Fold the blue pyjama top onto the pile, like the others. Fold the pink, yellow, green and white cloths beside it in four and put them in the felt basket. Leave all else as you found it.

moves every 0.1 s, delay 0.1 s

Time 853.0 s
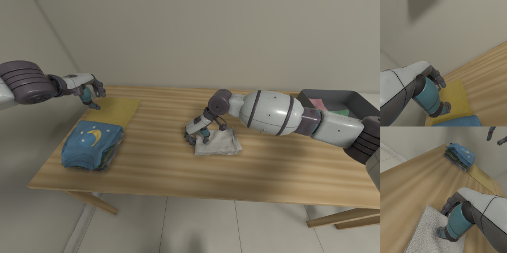C549 R509648357519598500402519504032t521530654i530584654m506582655e623577306 L402596374500597526503526403044t521474653i530410654m506409654e330538244 E500549

R502502500499500499500t500505500i500496500m500495500
R503502500499500499500t500505500i500496500m500495500
R503503500500500498500t500506500i500496500m500495500
Rt500506500i500495500m500495500
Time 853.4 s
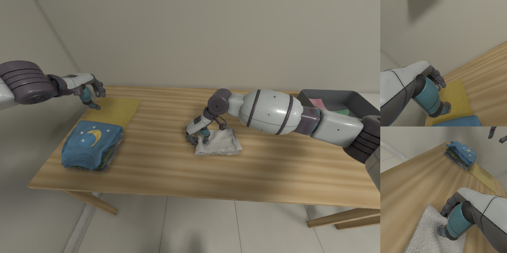C549 R510648356521598499402521504023t521535654i530580655m506576655e623576307 L402596374500597526503526403044t521474653i530410654m506409654e330538244 E500549

R503502500500500499500t500506500i500495500m500494500
R503503500500500498500t500502499i500495500m500494499
R504503501i500494500m500493499
R504503500499500499500i500493500m500493499
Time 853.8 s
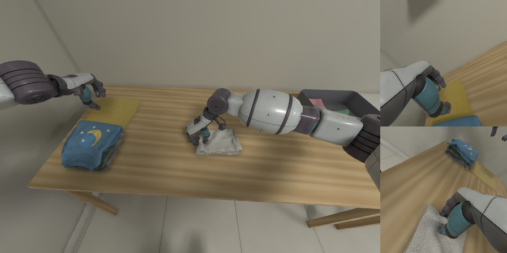C549 R511648356524597500403524504017t521536654i530576655m506573655e623576307 L402596374500597526503526403044t521474653i530410654m506409654e330538245 E500549

R504503500499500499500i500493499m500493499
R504503500500500498500i500492499m500493499
Ri500492499m500492499
Rm500497499
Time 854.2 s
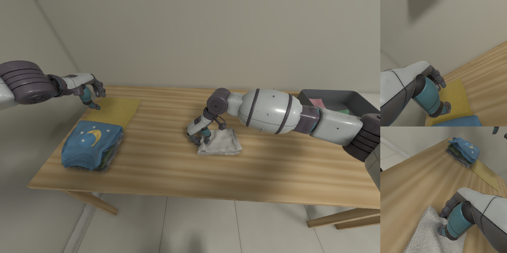C549 R512649356526597499403526504014t521535654i530570655m506567656e623575308 L402596374500597526503526403044t521474653i530410654m506409654e330538244 E500549

Ri500492499
Rt501508498i500495498m500495497
Rt502519495i499488495m501491496
Rt503530491i499482491m501487494
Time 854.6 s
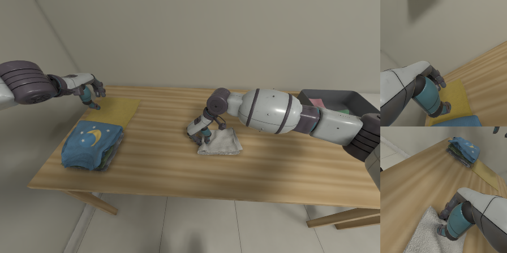C549 R512649356526597499404526504011t521534654i530564655m505566655e622575308 L402596374500597526503526403044t521474653i530410654m506409654e330538244 E500549

Rt503533489i499482491m501487494
hold
Ri497483492
Rt503531490
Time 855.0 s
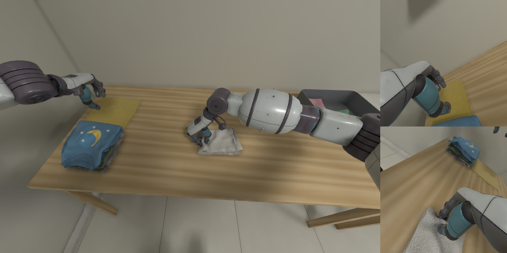C549 R513649356526596499404526504005t521537653i534562654m505563655e622575308 L402596374500597526503526403044t521474653i530410654m506409654e330538244 E500549

hold
Rt503532490m502489495
hold
R501500500500500501500t503532489i492484493
R502496500500500502500e505496498
R504491500500500504500t503532489i493482492e509494495
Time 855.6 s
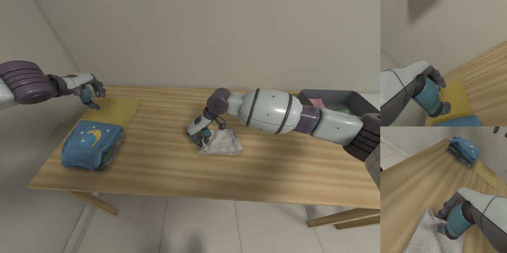C549 R513648356526597499404526504005t521537653i535562654m505563655e623575308 L402596374500597526503526403044t521474653i530410654m506409654e330538244 E500549

R506485500500500505500i497480491
R508482500500500505500m502488494
R510481499500500505500t504532489
R511482499500500505500
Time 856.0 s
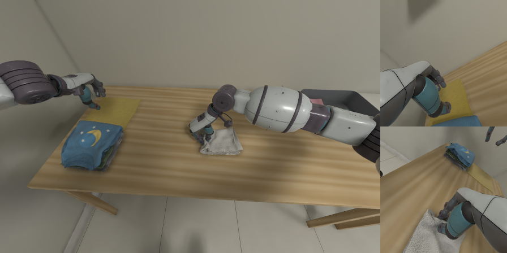C549 R515643356520598500402520504004t521538653i534562655m505563656e627573305 L402596374500597526503526403044t521474653i530410654m506409654e330538244 E500549

R512482500500500505500
R512483500500500504500t504532489
R512483500500500504500
R511483499
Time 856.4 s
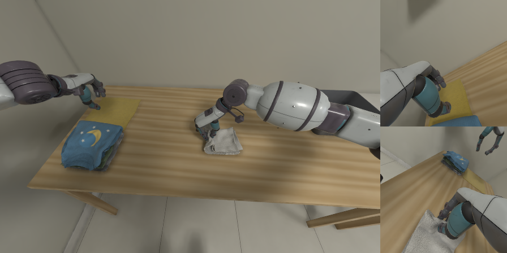C549 R519635356513599500401513504004t521538653i533562655m505563656e633570300 L402596374500597526503526403044t521474653i530410654m506409654e330538244 E500549

R511483499499500502500
R511482500500500503500e510490493
R512483500500500503500
R512483499500500502500
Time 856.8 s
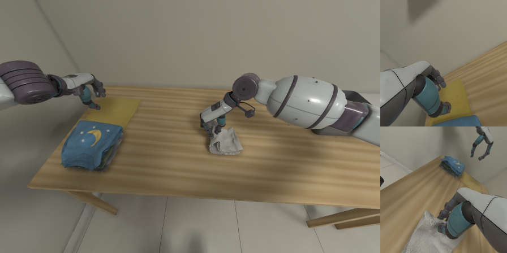C549 R524628356509600500401509504004t521538653i533562655m505563656e638567296 L402596374500597526503526403044t521474653i530410654m506409654e330538244 E500549

R512483499500500502500
R513484499500500502500
R513484500499500502500
R511486500499500502500
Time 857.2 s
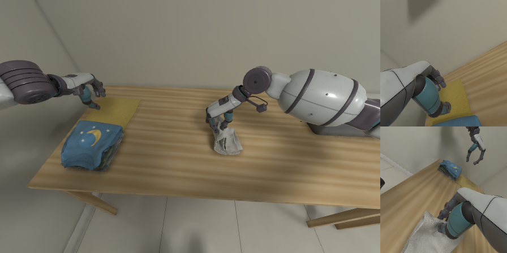C549 R529620356506600501400506504004t521538653i533562655m505564656e643564292 L402596374500597526503526403044t521474653i530410654m506409654e330538244 E500549

R509489500
R506493499500500501500
hold
hold
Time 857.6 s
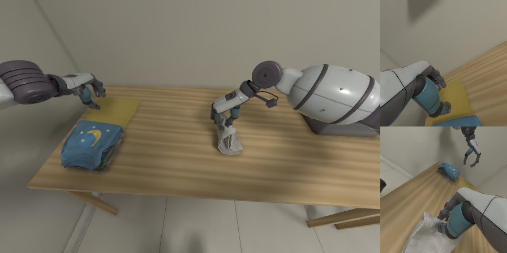C549 R533615355504600500400504504004t521538653i533562655m505564656e645562289 L402596374500597526503526403044t521474653i530410654m506409654e330538244 E500549

Rt504532489
hold
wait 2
R503493500
R506486500500500501500
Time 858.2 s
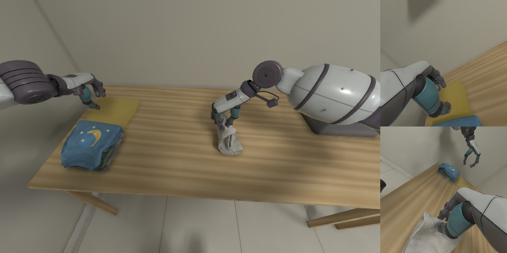C549 R533615355504600500400504504004t521539654i533562655m505564656e646562289 L402596374500597526503526403044t521474653i530410654m506409654e330538244 E500549

R510478500e507489494
R514473500500500501500e508486493
R515470501500500502500e509488491
R515471501e508489492
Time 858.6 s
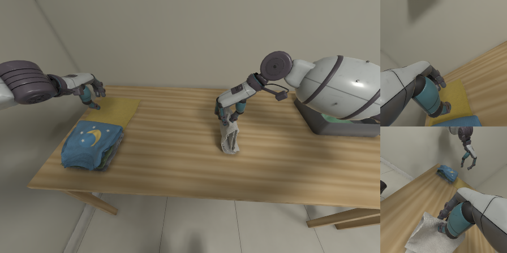C549 R537607355502600500400502505004t521539654i533562655m505564656e648558287 L402596374500597526503526403044t521474653i530410654m506409654e330538244 E500549

R516472501500500501500
R516471502500500501500
R515471504
R515470507
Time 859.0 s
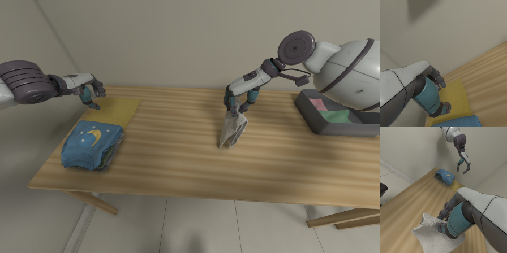C549 R543595356500600501400500505004t521539654i534562655m505564656e651554283 L402596374500597526503526403044t521474653i530410654m506409654e330538244 E500549

R515471509
R516472512e500489502
R516473513e498488505
R516476514e498490505
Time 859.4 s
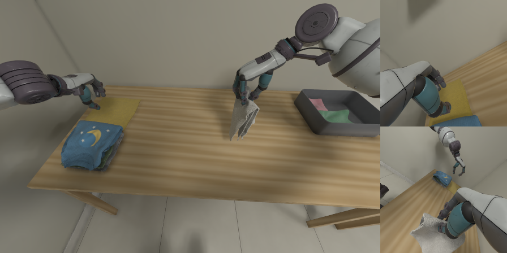C549 R550582360500600500400500505004t521539654i534563655m505564656e652550283 L402596374500597526503526403044t521474653i530410654m506409654e330538244 E500549

R517481515e498494504
R518483516500499500500e497494505
R519486516e497494505
R519487518
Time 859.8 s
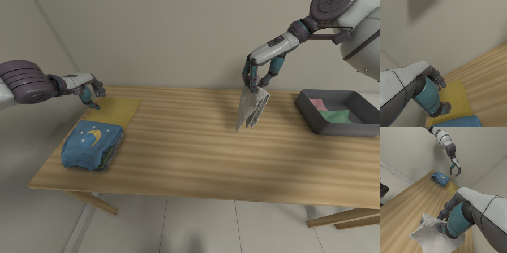C549 R557573366500600500400500504004t521539654i534563655m505564656e651547285 L402596374500597526503526403044t521474653i530410654m506409654e330538244 E500549

R520487520
R520487521
R521489522
R522492524
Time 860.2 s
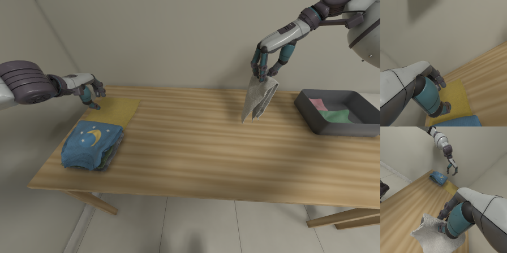C549 R566568375499600500400499504004t521539654i534563655m505564656e649545288 L402596374500597526503526403044t521474653i530410654m506409654e330538244 E500549

R522494525500499499500
R522495526e490495513
R519496522e492495510
R513498516e494494508
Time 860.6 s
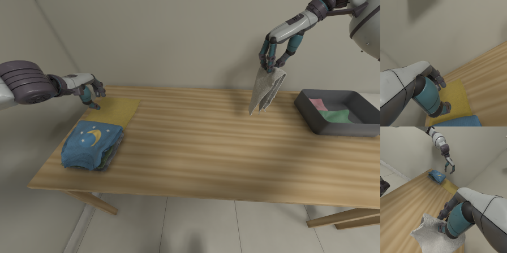C549 R575565385500600500400500503004t521539654i534563655m505564656e645544293 L402596374500597526503526403044t521474653i530410654m506409654e330538244 E500549

R507500508e497497504
hold
hold
hold
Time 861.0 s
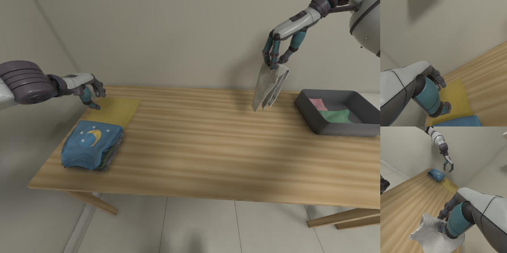C549 R579564390500600500400500503004t521539654i534563655m505564656e644542295 L402596374500597526503526403044t521474653i530410654m506409654e330538244 E500549

hold
hold
hold
hold
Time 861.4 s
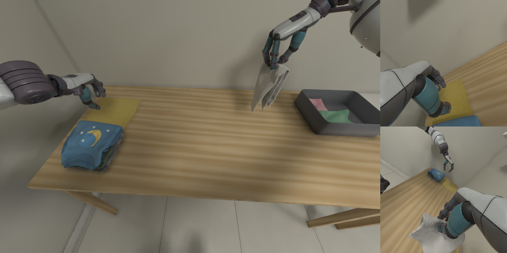C549 R579564390500600500400500503004t521539654i534563655m505564656e644542295 L402596374500597526503526403044t521474653i530410654m506409654e330538244 E500549

hold
hold
hold
hold
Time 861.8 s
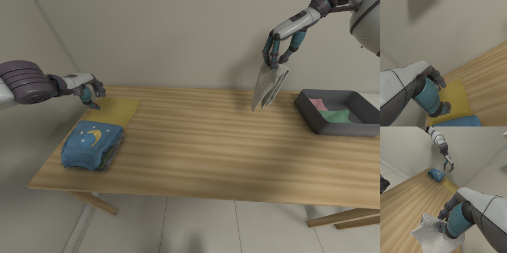C549 R579564390500600500400500503004t521539654i534563655m505564656e644542295 L402596374500597526503526403044t521474653i530410654m506409654e330538244 E500549

hold
hold
hold
hold
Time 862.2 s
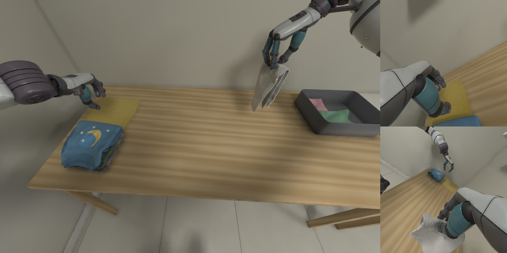C549 R579564390500600500400500503004t521539654i534563655m505564656e644542295 L402596374500597526503526403044t521474653i530410654m506409654e330538244 E500549

hold
hold
hold
hold
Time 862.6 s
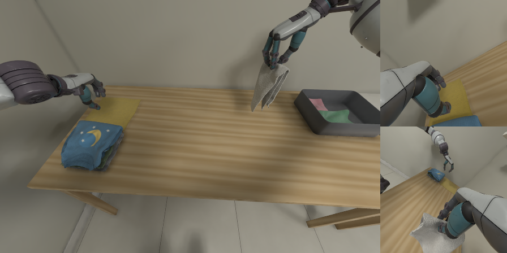C549 R579564390500600500400500503004t521539654i534563655m505564656e644542295 L402596374500597526503526403044t521474653i530410654m506409654e330538244 E500549

hold
hold
hold
hold
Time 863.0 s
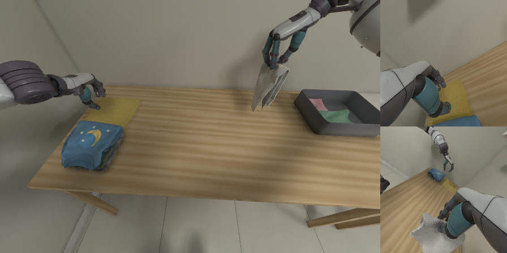C549 R579564390500600500400500503004t521539654i534563655m505564656e644542295 L402596374500597526503526403044t521474653i530410654m506409654e330538244 E500549

hold
hold
B500499500
B500498500
B500495500
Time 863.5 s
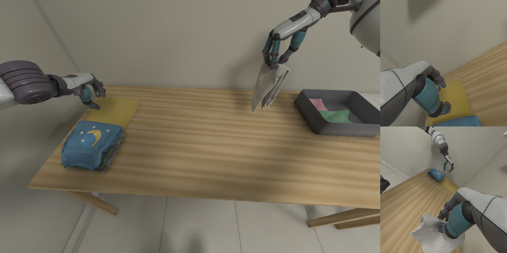C549 R579564390500600500400500503004t521539654i534563655m505564656e644542295 L402596374500597526504526403044t521474653i530410654m506409654e330538244 E500549

B500493500
B500490500
B500487500
B500485500
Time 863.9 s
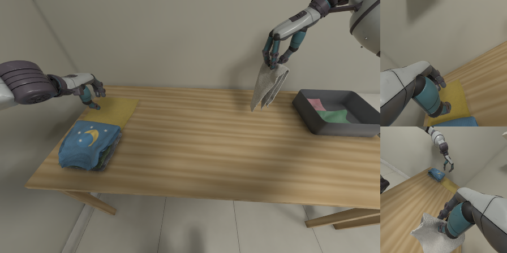C549 R579564390500600500400500503004t521539654i534563655m505564656e643542295 L402596374500597526503526403044t521474653i530410654m506409654e329538244 E500549

B500483500
B499481500
B499478500
B500476500
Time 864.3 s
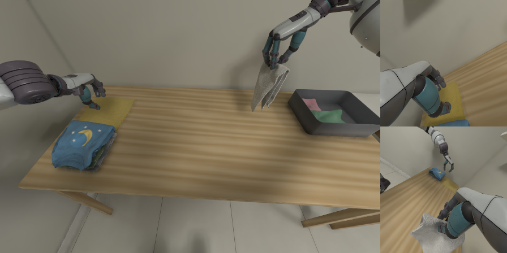C549 R579564390500600500400500503004t521539654i534563655m505564656e643542295 L402596373500597526504526403044t521474653i530410654m506409654e329538244 E500549

B500474500
B500473500
B500471500
B500469500
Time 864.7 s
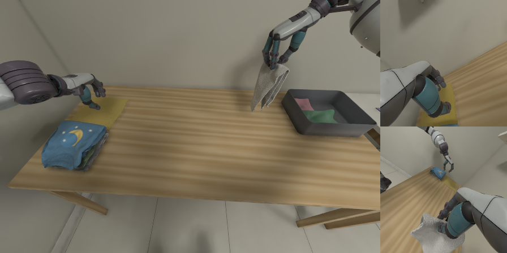C549 R579564390500600500400500503004t521539654i534563655m505564656e642542295 L402596374500597526503526403044t521474653i530410654m506409654e328538244 E500549

B499467500
B499465500
B500464500
B500463500
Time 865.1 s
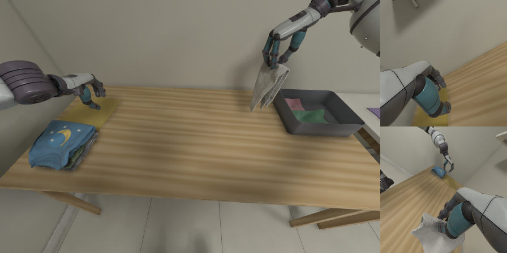C549 R579564390500600500400500503004t521539654i534563655m505564656e642542295 L402596374500597526503526403044t521474653i530410654m506409654e328538244 E500549

B499462500
B499461500
B500461500
B500460500
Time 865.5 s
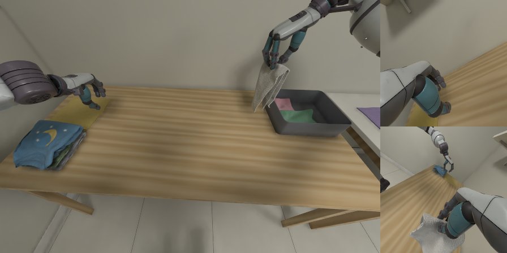C549 R579564390500600500400500503004t521539654i534563655m505564656e642542295 L402596374500597526503526403044t521474653i530410654m506409654e328538244 E500549

B500460500
B499459500
B499459500
B499459500
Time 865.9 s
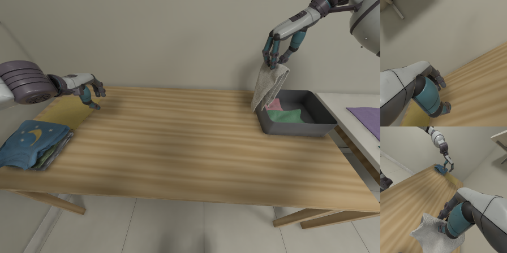C549 R579564390500600500400500503004t521539654i534563655m505564656e642542295 L402596373500597526503526403044t521474653i530410654m506409654e327538244 E500549

B500459500
B500460500
B500460500
B499461500
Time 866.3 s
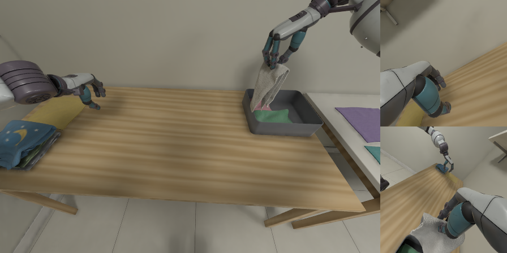C549 R579564390500600500400500503004t521539654i534563655m505564656e642542295 L402596374500597526503526403044t521474653i530410654m506409654e327538244 E500549

B499462500
B499463500
B500463500
B500464500
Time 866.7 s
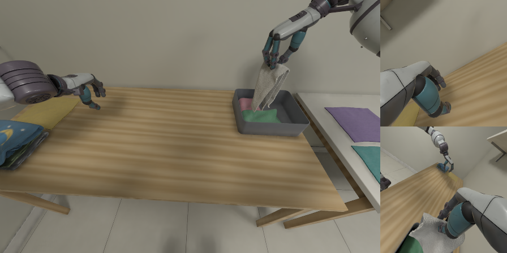C549 R579564390500600500400500503004t521539654i534563655m505564656e642542295 L402596374500597526503526403044t521474653i530410654m506409654e328538245 E500549

B500466500
B500468499
B500470499
B499472500
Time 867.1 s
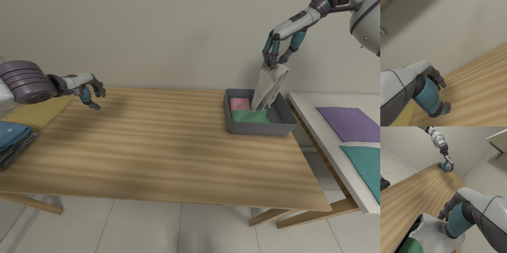C549 R579564390500600500400500503004t521539654i534563655m505564656e642542295 L402596374500597526503526403044t521474653i530410654m506409654e328538244 E500549

B499473501
B500475500
B500477500
B500480500
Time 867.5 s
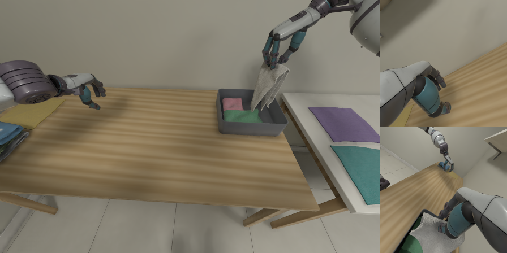C549 R579564390500600500400500503004t521539654i534563655m505564656e642542295 L402596374500597526503526403044t521474653i530410654m506409654e328538244 E500549

B500482500
B500484500
B500486500
B500489500
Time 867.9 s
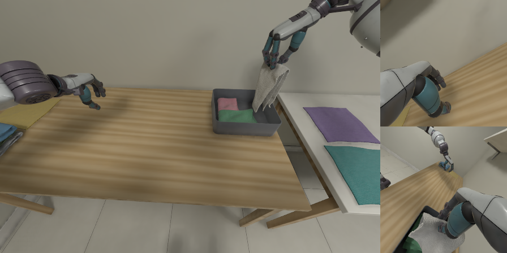C549 R579564390500600500400500503004t521539654i534563655m505564656e643542295 L402596374500597526503526403044t521474653i530410654m506409654e329538244 E500549

B499491500
B499494500
B500496500
hold
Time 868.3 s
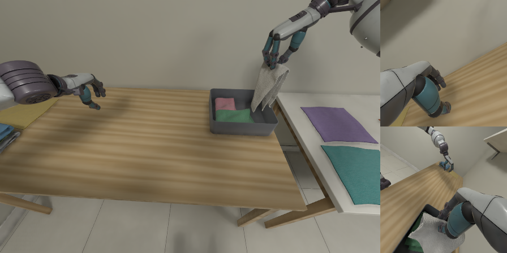C549 R579564390500600500400500503004t521539654i534563655m505564656e643542295 L402596374499597526503526403044t521474653i530410654m506409654e329538244 E500549

hold
hold
hold
hold
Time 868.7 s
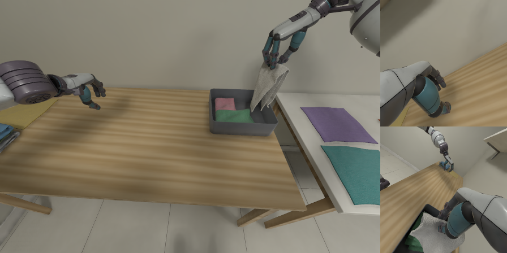C549 R579564390500600500400500503004t521539654i534563655m505564656e644542295 L402596374500597526503526403044t521474653i530410654m506409654e330538244 E500549

hold
hold
hold
hold
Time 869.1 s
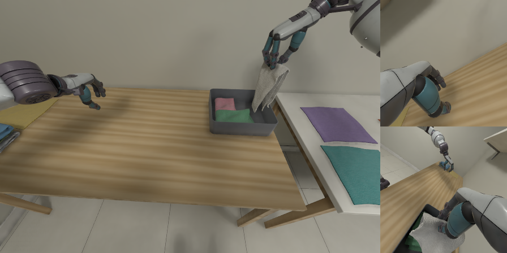C549 R579564390500600500400500503004t521539654i534563655m505564656e644542295 L402596374500597526503526403044t521474653i530410654m506409654e329538244 E500549

hold
hold
hold
hold
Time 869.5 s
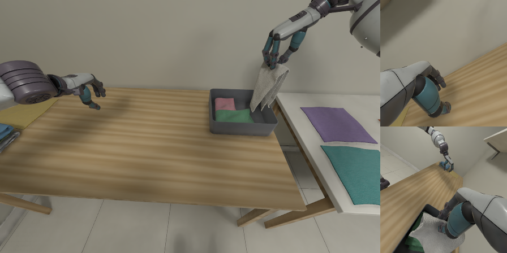C549 R579564390500600500400500503004t521539654i534563655m505564656e644542295 L402596374500597526503526403044t521474653i530410654m506409654e330538244 E500549

hold
hold
hold
hold
